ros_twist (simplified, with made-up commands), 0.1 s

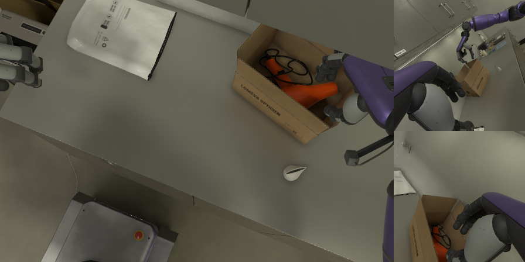R 838 -533 303, 12 18 -98, 87 45 19, 58, tips 27 40 217, 41 124 219, 11 125 219, -17 70 115, -37 68 104. L 558 142 400, 28 -29 -92, -42 82 -39, 70, tips 26 -33 217, 42 -130 219, 11 -130 219, -17 -71 116, -37 -68 104. Camera 419 -345 1129, 24 9 -97, 37 -93 0

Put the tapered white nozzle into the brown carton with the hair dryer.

right_twist: {linear: {x: -0.231, y: 0.010, z: -0.021}, angular: {x: -0.03, y: -0.01, z: -0.15}}
right_gripper: {position: 0.063}
right_thumb: {thumb_x: 0.000, thumb_y: 0.000, thumb_z: 0.000}
right_index: {index_x: 0.000, index_y: 0.000, index_z: 0.000}
right_middle: {middle_x: 0.000, middle_y: 0.000, middle_z: 0.000}
right_ring: {ring_x: 0.000, ring_y: 0.000, ring_z: 0.000}
right_little: {little_x: 0.000, little_y: 0.000, little_z: 0.000}
left_twist: {linear: {x: 0.000, y: 0.000, z: 0.000}, angular: {x: 0.00, y: 0.00, z: 0.00}}
left_gripper: {position: 0.070}
left_thumb: {thumb_x: 0.000, thumb_y: 0.000, thumb_z: 0.000}
left_index: {index_x: 0.000, index_y: 0.000, index_z: 0.000}
left_middle: {middle_x: 0.000, middle_y: 0.000, middle_z: 0.000}
left_ring: {ring_x: 0.000, ring_y: 0.000, ring_z: 0.000}
left_little: {little_x: 0.000, little_y: 0.000, little_z: 0.000}
